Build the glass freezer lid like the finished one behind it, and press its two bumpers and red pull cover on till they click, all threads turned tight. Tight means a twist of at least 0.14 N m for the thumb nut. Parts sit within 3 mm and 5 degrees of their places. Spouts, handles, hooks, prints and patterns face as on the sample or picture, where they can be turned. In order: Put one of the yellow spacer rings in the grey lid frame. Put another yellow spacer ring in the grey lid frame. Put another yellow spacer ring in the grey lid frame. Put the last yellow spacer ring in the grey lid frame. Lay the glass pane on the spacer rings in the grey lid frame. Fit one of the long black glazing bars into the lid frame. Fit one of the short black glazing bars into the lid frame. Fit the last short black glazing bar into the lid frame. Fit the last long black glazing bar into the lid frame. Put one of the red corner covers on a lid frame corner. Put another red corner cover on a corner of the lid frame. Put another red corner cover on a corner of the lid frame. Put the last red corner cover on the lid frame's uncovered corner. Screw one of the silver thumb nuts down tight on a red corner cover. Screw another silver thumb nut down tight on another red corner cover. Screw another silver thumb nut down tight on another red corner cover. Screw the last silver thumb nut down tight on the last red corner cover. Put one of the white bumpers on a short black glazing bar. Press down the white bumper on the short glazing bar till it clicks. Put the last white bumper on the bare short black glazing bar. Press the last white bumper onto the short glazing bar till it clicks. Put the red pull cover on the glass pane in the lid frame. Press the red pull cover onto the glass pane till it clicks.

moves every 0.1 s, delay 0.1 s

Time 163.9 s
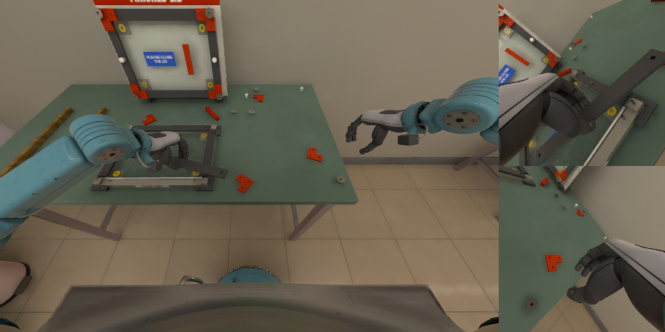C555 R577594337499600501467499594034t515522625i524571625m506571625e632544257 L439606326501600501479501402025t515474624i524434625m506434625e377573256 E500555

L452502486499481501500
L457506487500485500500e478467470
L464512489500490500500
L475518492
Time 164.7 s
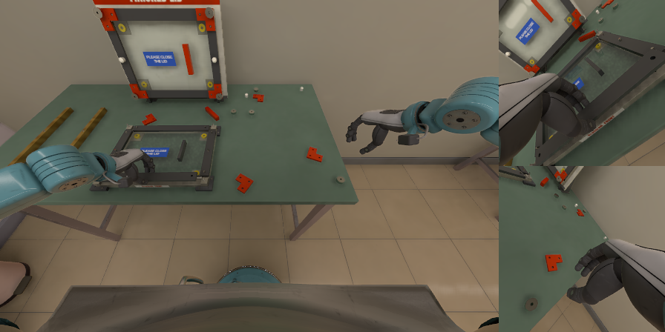C555 R577593337500600501467499594034t515522625i524571625m506571625e632544257 L417615319501600500501500400025t515474624i524434625m506434625e368559240 E500555

L500500500
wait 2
L500501500499499501500
L499502500498499502500
L499503501499500502500
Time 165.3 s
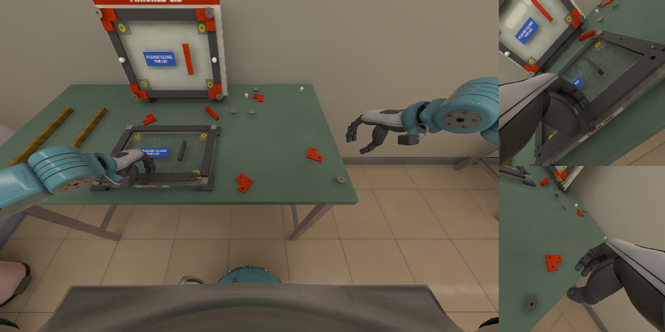C555 R577593337500600501467499594034t515522625i524571625m506571625e632544257 L417615319500600500502500400025t515474624i524434625m506434625e368560240 E500555

L499505500
L500506500
L500506500
L500506500
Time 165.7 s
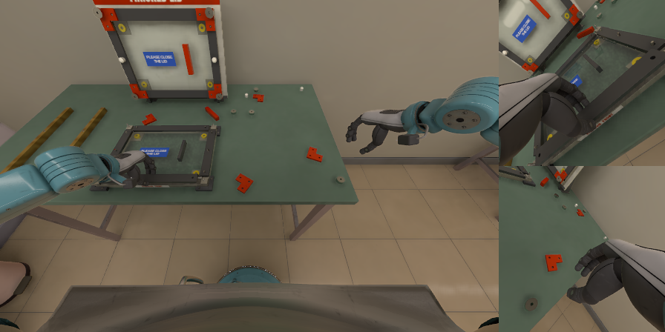C555 R577593337500600501467499594034t515522625i524571625m506571625e632544257 L417617319499600499502499400025t515474624i524434625m506434625e368562241 E500555

L500506499
L500506500
L500506500
L500505500
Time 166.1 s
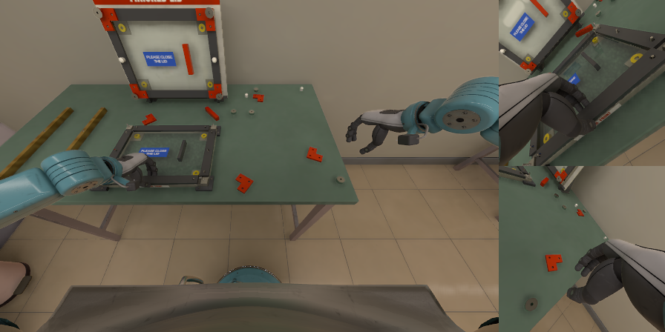C555 R577593337500600501467499594034t515522625i524571625m506571625e632544257 L417620319499600499502499400025t515474624i524434625m506434625e369563241 E500555

L500504499
hold
L500500500500500500500
hold
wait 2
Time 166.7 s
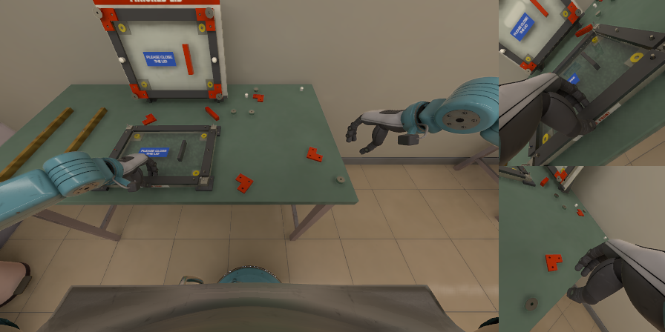C555 R577593337500600501467499594034t515522625i524571625m506571625e632544257 L417620319499600500502500400025t515474624i524434625m506434625e369563241 E500555

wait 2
Lt500488497i499506499m500506498
L500501500499500500500t500495499i500503500m500503499
Lt500501500i500500499m500499500
Lt500501500i500499500
Lt500501500i500498500m500498500
Lt500501500i500497500m500497500
Lt500502500i500496500m500497500
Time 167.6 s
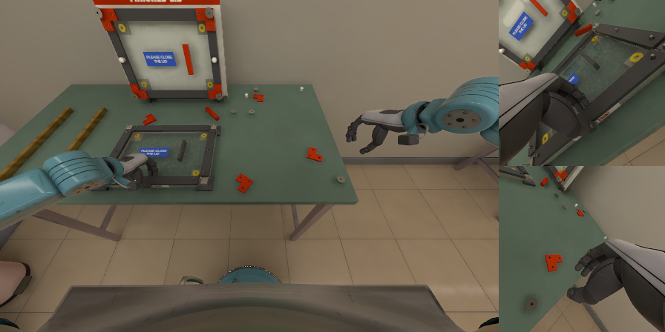C555 R577593337500600501467499594034t515522625i524571625m506571625e632544257 L417620319499600499502499400029t515477624i524433625m506432625e369564241 E500555

Lt500502500i500496500
L499500500t500501500m500498500
L500491500i500497500
L501479500m500498500
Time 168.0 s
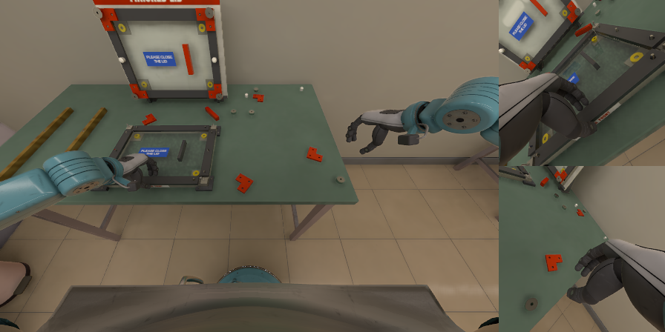C555 R577593337500600501467499594034t515522625i524571625m506571625e632544257 L417619319499600499502499400034t515478624i524429625m506430625e369563241 E500555

L511469500500504500500t500506500i500494500m500492500
L525466500500508500500t500511500i500489501m500487500
L539475500500510499500t500513500i500487501m500487500
L548488499500511499500i500491500
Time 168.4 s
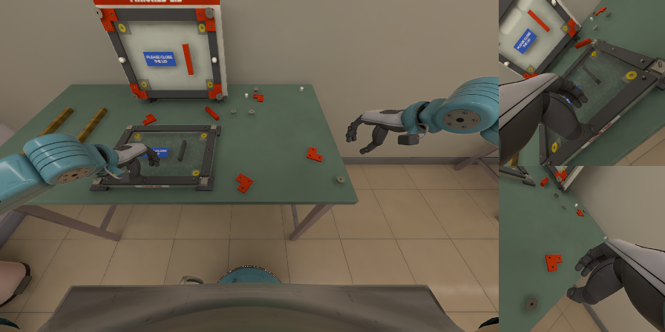C555 R577593337500600501467499594034t515522625i524571625m506571625e632544257 L427607319499600499493499400055t515488625i524418626m506418625e370565246 E500555

L552497498500511500500m500496500
L553499498500511500500
L554500499500510500500
L554500499500511499500
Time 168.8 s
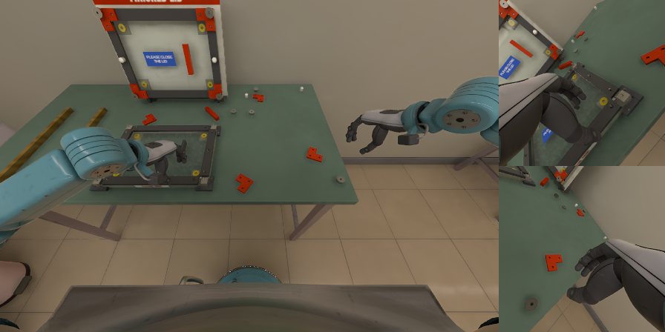C555 R577593337500600501467499594034t515522625i524571625m506571625e632544257 L446606319499600499479499402063t515492624i524414625m507414625e379576257 E500555

L553500498500511499500
L553500498500511499500
L554500498500511499500e539511529
L554500499500511499500
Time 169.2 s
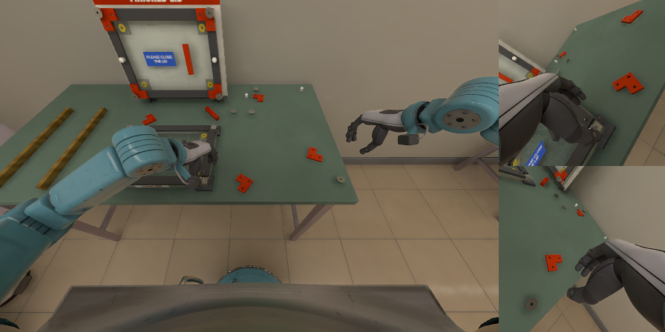C555 R577593337500600501467499594034t515522625i524571625m506571625e632544257 L472606318500600499461499408063t515492624i524414625m507414625e399586273 E500555

L552504499500510500500
L549509498500510500500
L538518498500509499500
L524527499500506499500
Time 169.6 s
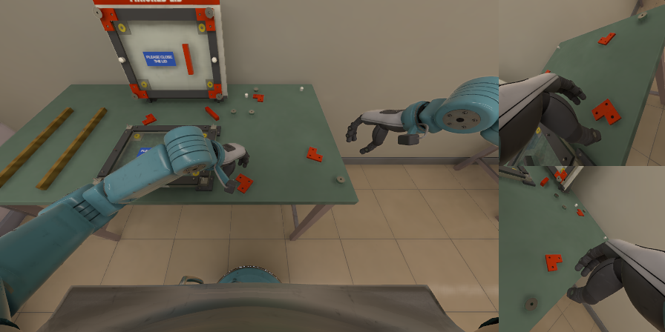C555 R577593337500600501467499594034t515522625i524571625m506571625e632544257 L491610318499600499449499414063t515492624i524414625m507414625e414590280 E500555

L512529499500503499500
L504524499
L500515500
L499507500
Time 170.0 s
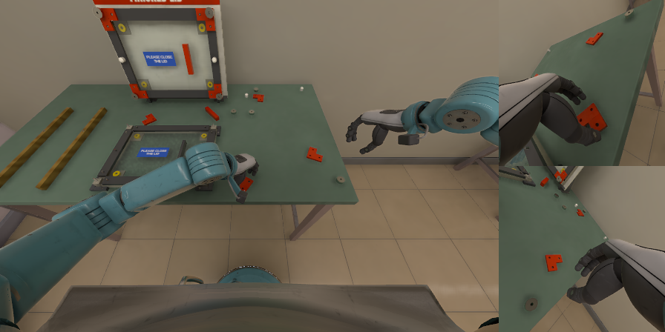C555 R577593337500600501467499594034t515522625i524571625m506571625e632544257 L495620318500600499446499416063t515492624i524414625m507414625e415593277 E500555

L500501500
hold
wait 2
L500503501501501499500
L500506501502501498500
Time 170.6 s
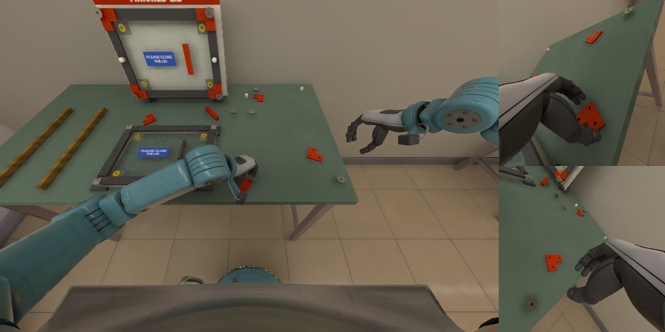C555 R577593337500600501467499594034t515522625i524571625m506571625e632544257 L495620318500600499446499416063t515492624i524414625m507414625e414593277 E500555

L500508501
L500508500
L500506500
L500504500t500497500i500503500m500503500
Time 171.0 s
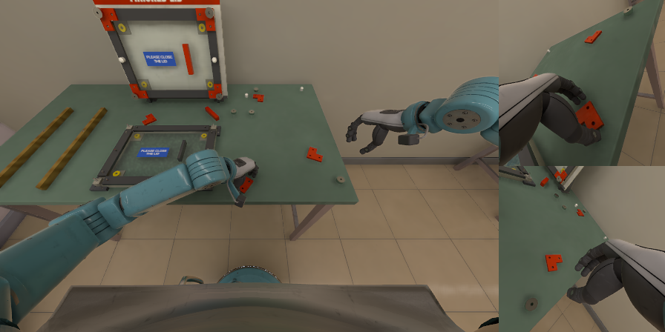C555 R577593337500600501467499594034t515522625i524571625m506571625e632544257 L495623319502600500446501416063t515492624i524414625m507414625e413595275 E500555

L500503500t500495500i500505500m500505500
L500502500t500495500i500505500m500505500
Lt500495500i500505500m500505500
Li500505500m500505500
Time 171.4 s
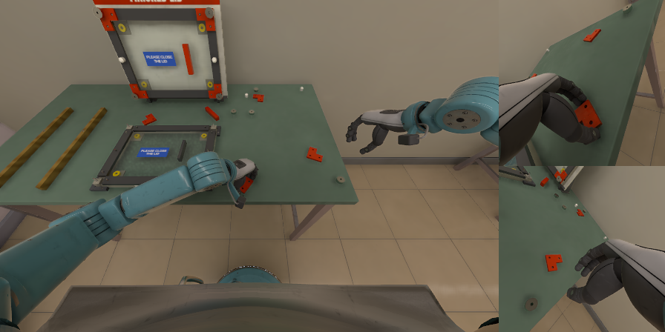C555 R577593337500600501467499594034t515522625i524571625m506571625e632544257 L495624319502600500446501416056t515489624i524418625m506418625e414595275 E500555

Lt500501500i500505500m500505500
Lt500497500i500501500m500501500
Lt501491499i500501500m500501499
Lt501490499
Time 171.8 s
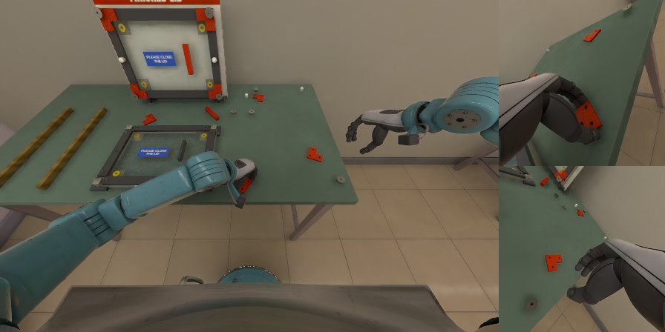C555 R577593337500600501467499594034t515522625i524571625m506571625e632544257 L495624319502600500446501416053t515488624i524421625m507421625e414595275 E500555

Lt501490499i499504499m500504499
L500494500500501500500
L500484500500504500500t500492500
L499475501500509500500i500505500
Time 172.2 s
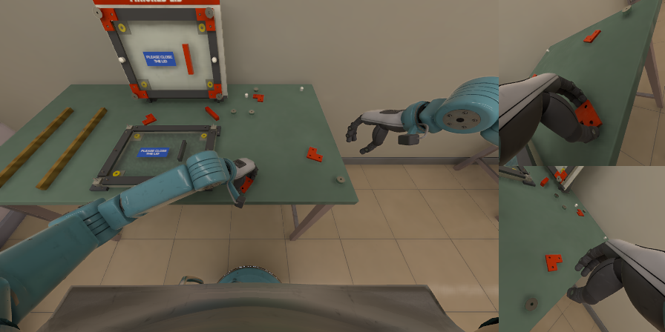C555 R577593337500600501467499594034t515522625i524571625m506571625e632544257 L495622318502600500445501417051t515487624i523421625m507421625e413594275 E500555

L497471501500514500500
L492471500500517500500e485478513
L486474501500518500500t500494499i500504500m500505500
L481481501500518500500t499500500i500501500m500501501
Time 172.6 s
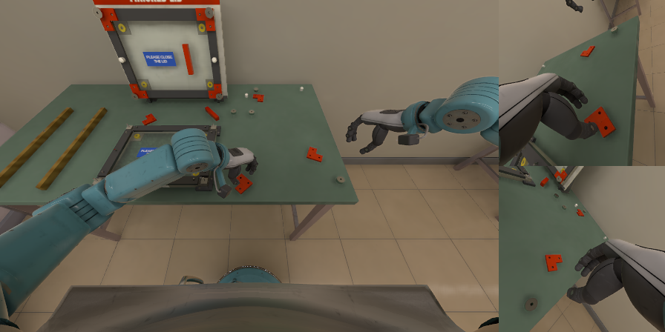C555 R577593337500600501467499594034t515522625i524571625m506571625e632544257 L491610319502600500426502432038t515479624i524426625m507426624e407586281 E500555

L486490501500511500500t500497500i500504500m500503501
Li500504500m500504500
Lt500497500m500505500
L500500500500500500500t500497500i500504500m500505500
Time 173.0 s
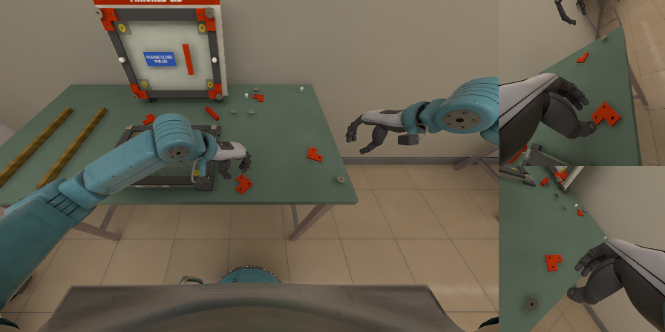C555 R577594337500600501467499594034t515522625i524571625m506571625e632544257 L488607319502600500420502440031t515476624i524430625m506430625e403583280 E500555

Lt500497500i500504500m500505500
Lt500497500m500505500
Lt500497500i500504500m500505500
Lt500496500m500505500
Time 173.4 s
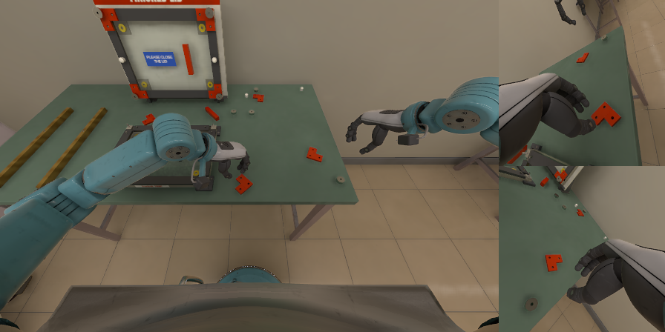C555 R577593337500600501467499594034t515522625i524571625m506571625e632544257 L488607319502600500420502440022t515473624i524435625m506436625e403583280 E500555

Li500504500m500505500
Lt500496500i500504500m500505500
Lt500496500i500504500m500505500
Lt500496500i500504500m500505500
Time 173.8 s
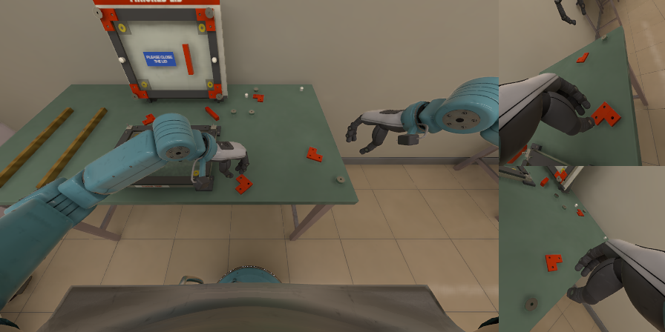C555 R577593337500600501467499594034t515522625i524571625m506571625e632544257 L488607319502600500420502440012t516468624i524440625m506442625e403583280 E500555

Lt499496500i500504500m500505500
Lt499496500i500504500m500505500
Lt500496500i500504500m500504500
Lt500496500i500504500
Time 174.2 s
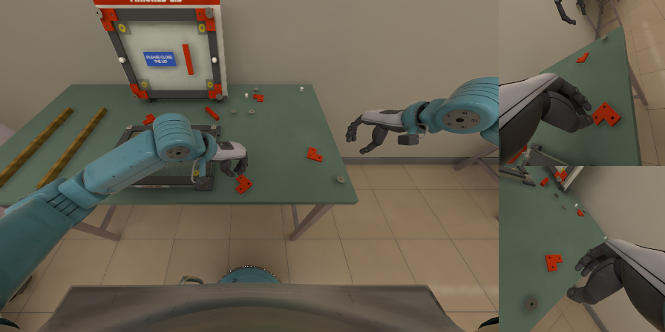C555 R577593337500600501467499594034t515522625i524571625m506571625e632544257 L488607319502600500420502440003t515464624i524444625m507448626e403583280 E500555

L504504499500498500500t500505500i500493500m500489500
L512510497500496501500t500512500i500486500m500483500
L515518495500493501500t500517500i500482500m500480500
L513523496500492501500t500518500i500482500m500481500
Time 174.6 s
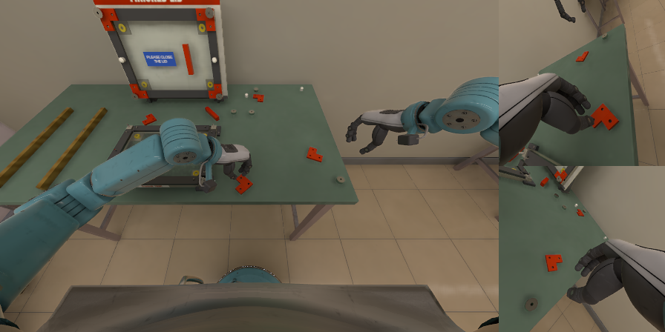C555 R577593337500600501467499594034t515522625i524571625m506571625e632544257 L492611318501600500423501436025t515473624i524433625m507433625e407586280 E500555

L508524497500492501500t500518500i500482500m500482500
L504521499500494501500t500514500i500487500m500486500
L501515500500496500500
Li500497500m500497500
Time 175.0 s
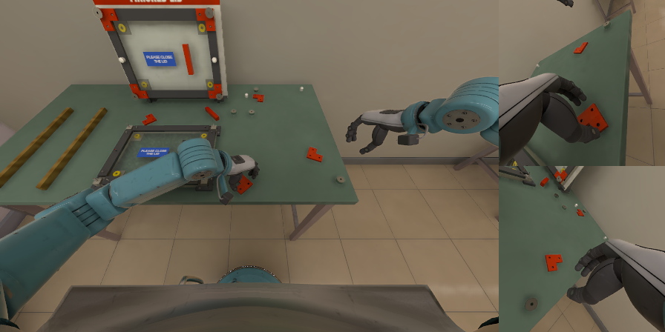C555 R577593337500600501467499594034t515522625i524571625m506571625e632544257 L494620317500600500430500429061t515491624i524415625m507414626e410590277 E500555

L500501500
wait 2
L500500500
L500502500
L500505500499500498500
L499506500
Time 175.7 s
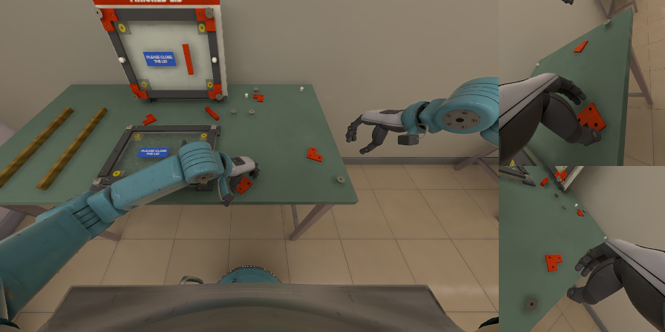C555 R577593337500600501467499594034t515522625i524571625m506571625e632544257 L494621317500600500430500429063t515492624i524414625m507414626e410591277 E500555

L499506500500500499500
L500506500
L500506500
L500506500
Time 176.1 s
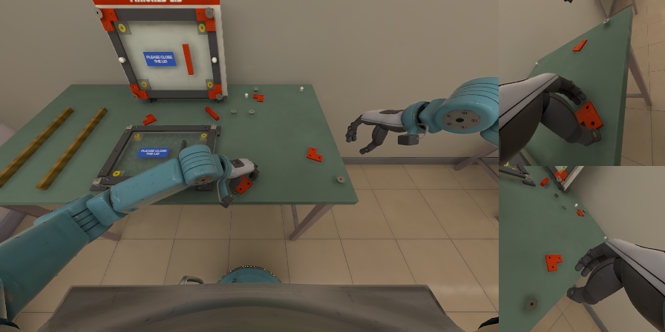C555 R577593337500600501467499594034t515522625i524571625m506571625e632544257 L494623317502600500430501429063t515492624i524414625m507414626e409592275 E500555

L500506500
L500506500
L500500500
hold
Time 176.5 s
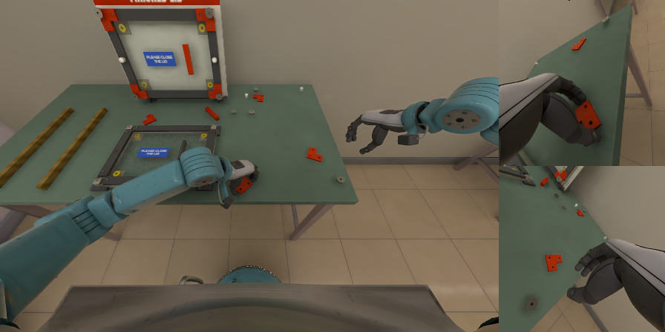C555 R577593337500600501467499594034t515522625i524571625m506571625e632544257 L494624318502600500430501429064t515493624i524414625m507414625e409592275 E500555

hold
hold
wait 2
Lt500496500i500503500m500504500
Lt500494500i500505500m500505500
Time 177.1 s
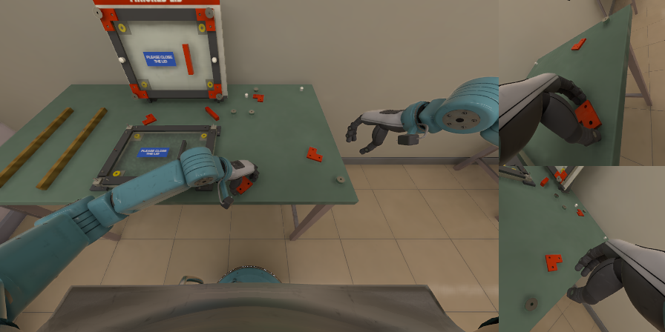C555 R577593337500600501467499594034t515522625i524571625m506571625e632544257 L494624317502600500430501429062t515492624i524415625m507415626e409592275 E500555

Li500505500m500505500
Lt500495500i500505500m500505500
Lt500496500i500505500m500505500
Lt500501500i500501500m500501500
Lt500496500i500501500m500501499
Lt500491500i500502500m500503499
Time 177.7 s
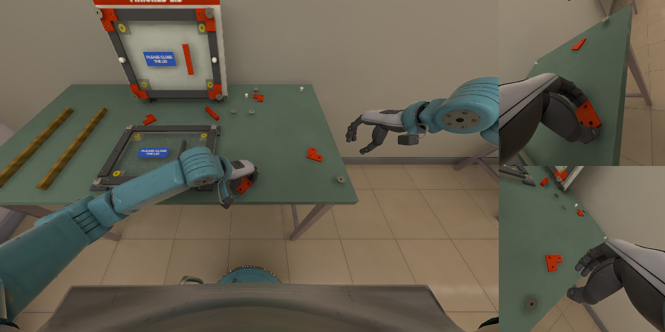C555 R577593337500600501467499594034t515522625i524571625m506571625e632544257 L494624317502600500430501429052t515487625i524420626m507420625e409592275 E500555

Lt501491499
Lt501491499i500504499m500504499
Lm500505499
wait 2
L500487500500503500500
L499474500500507500500
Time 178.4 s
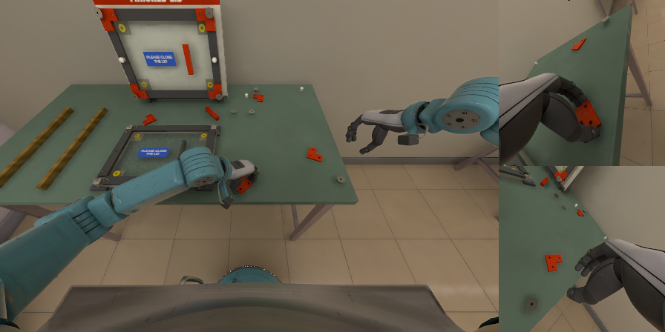C555 R577593337500600501467499594034t515522625i524571625m506571625e632544257 L494624317502600499430501429051t515487624i524421625m507420625e409591276 E500555

L494464501500513500500
L488464501500517500500
L478471503500519500500t500492499i499504500m499504499
L468481503500520500500t500495500i500504500m500504500
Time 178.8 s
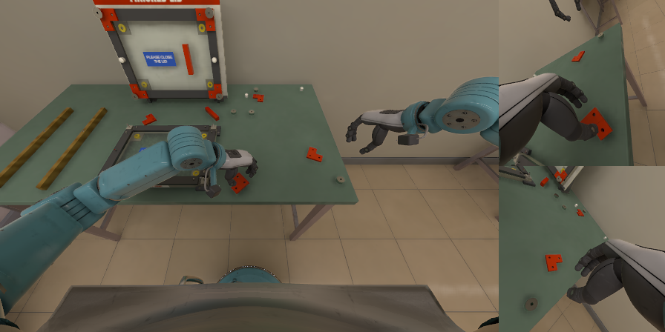C555 R577593337500600501467499594034t515522625i524571625m506571625e632544257 L490610317502600500417501445041t516480624i524424625m507425624e403582280 E500555

L463490504499519500500t499501501i500500501m500500501
L475496503499512500500t499499501i500503501m500503501
L491500501t499498501i500504501m500504501
Lt500496500i500505500
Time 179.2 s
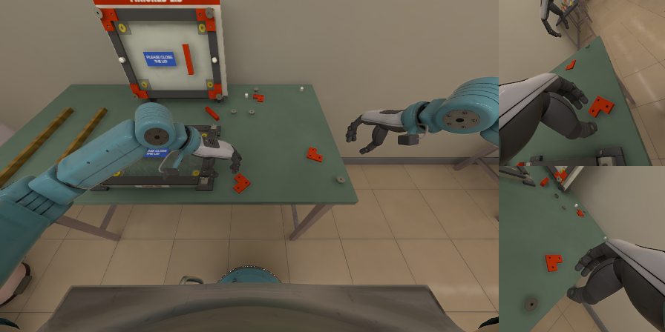C555 R578593337500600501467499594034t515522625i524571625m506571625e632544257 L479606319502600499407501463037t515479624i524426625m506427625e395577278 E500555

L500500500500500500500t500495500i500506500m500505500
Lt500495500i500506500m500505500
Lt500495500i500506500m500505500
Lt500495500i500506500m500505500
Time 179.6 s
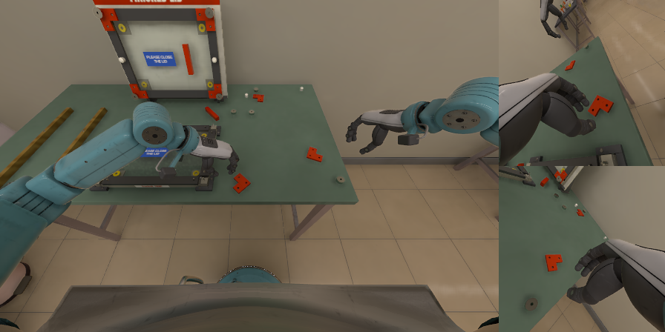C555 R577593337500600501467499594034t515522625i524571625m506571625e632544257 L478606319502600499407501464023t515472625i524434626m506434625e395577278 E500555

Lt500495500i500506500m500505500
Lt500495500i500506500m500505500
Lt500495500i500507500m500505500
Lt500495500i500507500m500506500
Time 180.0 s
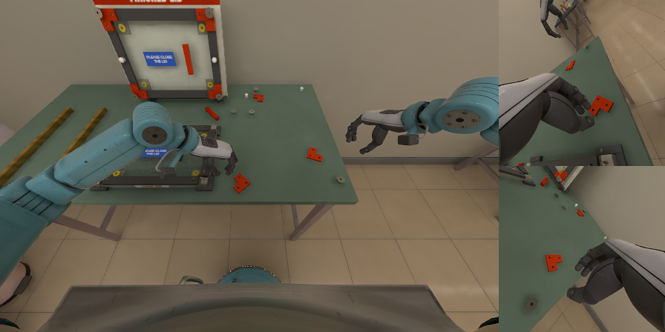C555 R577593337500600501467499594034t515522625i524571625m506571625e632544257 L478606319502600499407501464011t515466625i524441626m506440626e395577278 E500555

Lt500495500i500507500m500506500
Lt500495500i500505499m500505500
Lt499499500i500499500m500504499
Lt499514502i501481503m499510489
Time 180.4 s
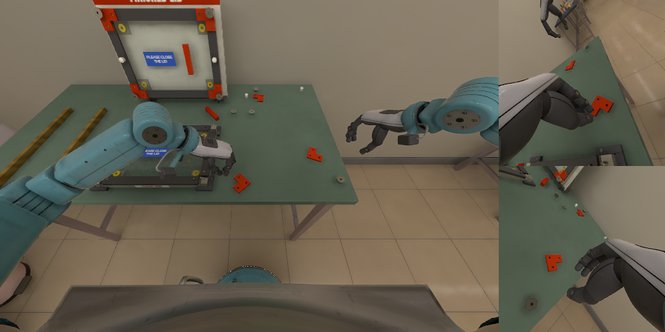C555 R577593337500600501467499594034t515522625i524571625m506571625e632544257 L478606319502600499407501464000t515461625i524449626m506447626e395577278 E500555

Lt500532502i500463503m499515471
Lt501541500i494455498m499509458
Lt501533498i491466495m501499464
Lt500522496i492481495m501496482
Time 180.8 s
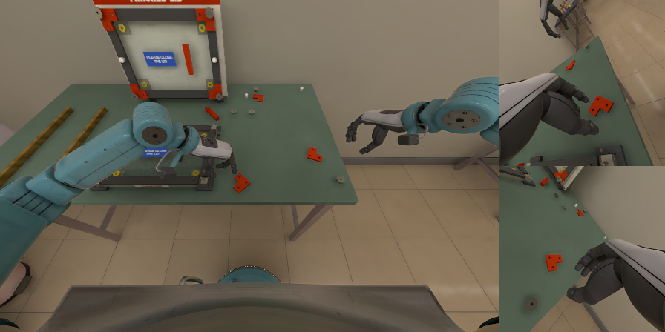C555 R577593337500600501467499594034t515522625i524571625m506571625e632544257 L479606319502600499407501464047t515496627i521407628m505461587e395577278 E500555

Lt500512497
Lm500499497
Lt500498500i500501500
L506503503500496500500t500490501i500506502
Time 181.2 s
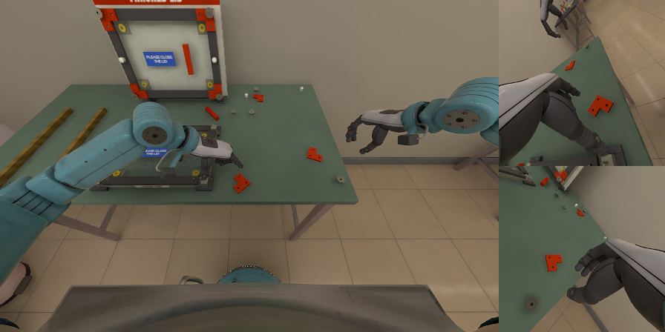C555 R577593337500600501467499594034t515522625i524571625m506571625e632544257 L479606319502600499407501464070t516511623i515395624m506457576e395577278 E500555

L515506508500490500500t500487501i500511501
L522510511500486501500t500489499i500515498
L523512512501484501500t500490493i500511496
L519517510501483501500t500488485i500510489
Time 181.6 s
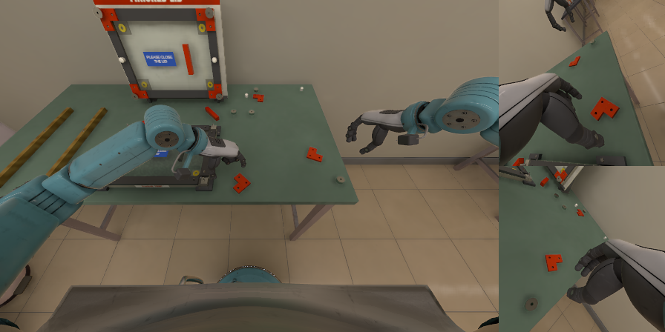C555 R577593337500600501467499594034t515522625i524571625m506571625e632544257 L485609322501600499413500450048t516497624i516410624m506457575e402581281 E500555

L513522507501483500500t500490484i500511484
L507523504501485501500t501491489i501510487
L503520501501488501500t500495495i500503493
L501513499500493500500i500503499
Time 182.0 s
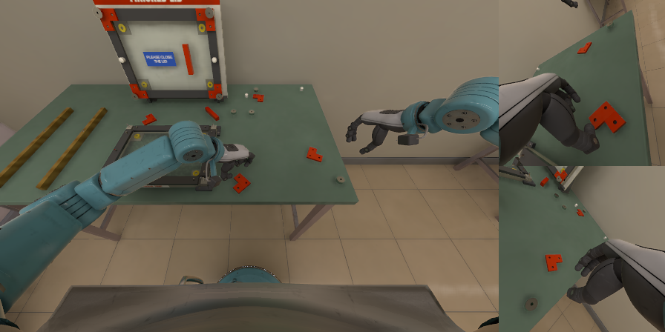C555 R577593337500600501467499594034t515522625i524571625m506571625e632544257 L490617325500600500425500433029t516484608i516423609m506457575e407586280 E500555

Lt499498499i500502500
Lt500500499i500501500
hold
Lt500499500i500501500
L499503501t501499500i500501500
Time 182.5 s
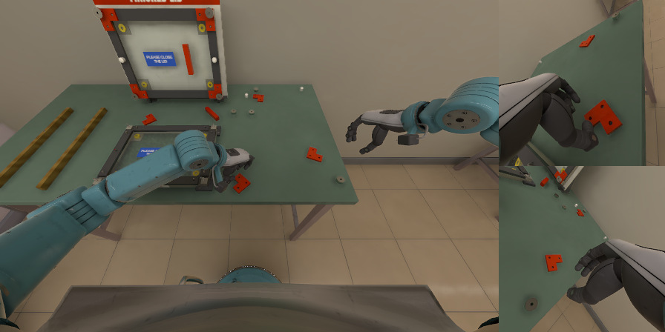C555 R577593337500600501467499594034t515522625i524571625m506571625e632544257 L490620325500600500430500429025t516481606i516425608m506457575e408588278 E500555

L499511501t500499500
L499518501
L500518501
L500515500
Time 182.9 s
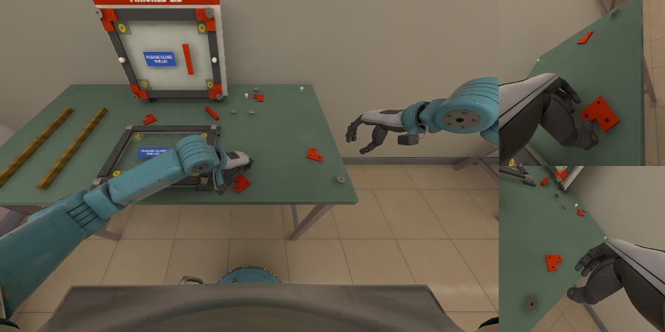C555 R577593337500600501467499594034t515522625i524571625m506571625e632544257 L490626325500600500430500429024t516480606i516426608m506457575e408590277 E500555

L500508500
hold
L500500500
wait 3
L500501500
hold
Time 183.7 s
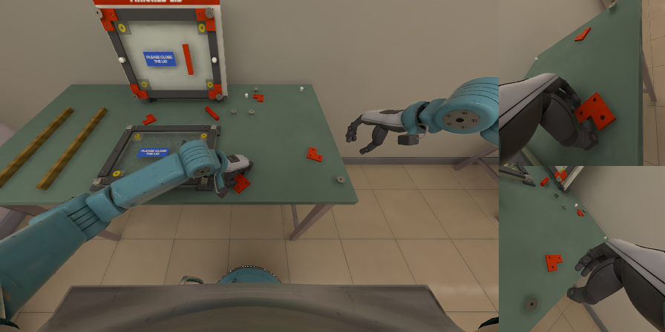C555 R577593337500600501467499594034t515522625i524571625m506571625e632544257 L490628325500600500430500429024t516480606i516426608m506457575e408591276 E500555

L500501500i500501500
L500501500t501496500i501505500
hold
Li500505500
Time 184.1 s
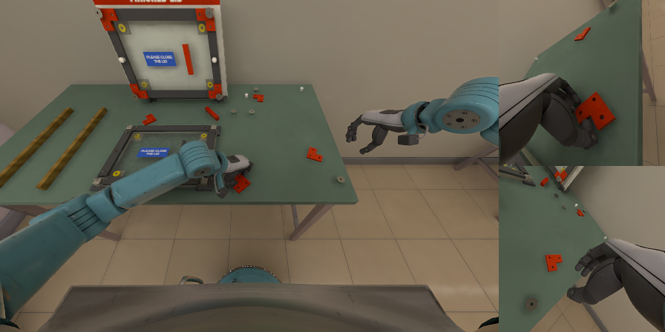C555 R577593337500600501467499594034t515522625i524571625m506571625e632544257 L490628325500600500430500429019t517478606i517430608m506457575e408591276 E500555

Lt500497500i500505500
Li501505500
Lt500497500i501505500
Lt500501500i500501499
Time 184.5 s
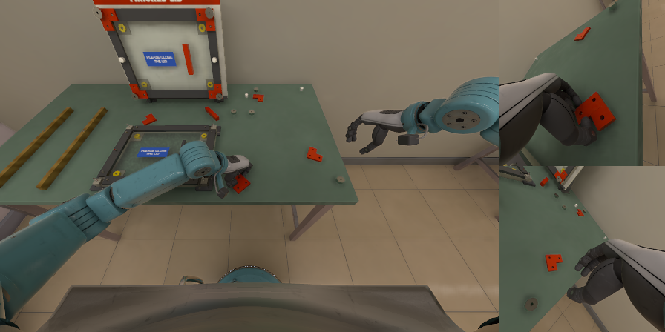C555 R577593337500600501467499594034t515522625i524571625m506571625e632544257 L490628325500600500430500429015t517475606i518434608m506457574e408591276 E500555

L500501500t500499499i500502498m500500498
Lt500498499m501500497
L500501500t500496499i500503499m501500497
L500501500m500500497
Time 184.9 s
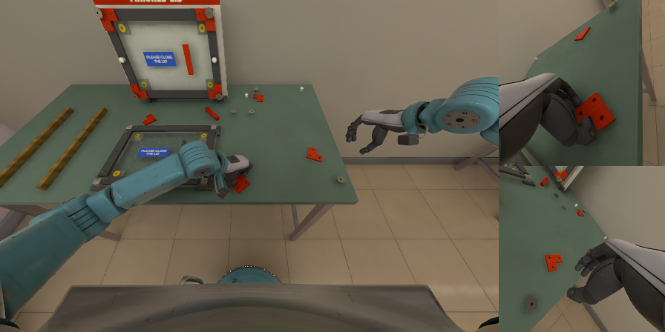C555 R577593337500600501467499594034t515522625i524571625m506571625e632544257 L490628325500600500430500429014t517475606i517434607m507457572e408591276 E500555

Lm500500497
L500502500t500498499m500500497
Lm500500497
hold
Li501505499m500500497
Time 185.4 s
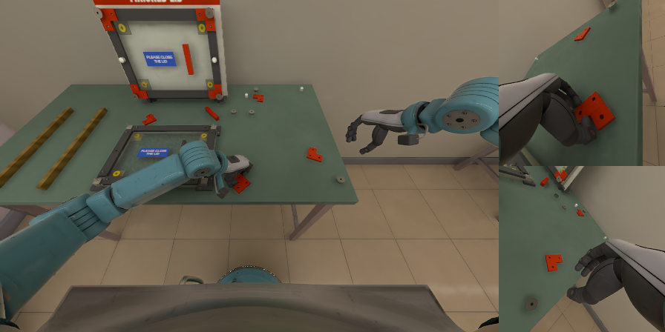C555 R577593337500600501467499594034t515522625i524571625m506571625e632544257 L490628325500600500430500429014t517474606i517433608m506457567e408591276 E500555

hold
hold
L500497500m500499499
L500493500
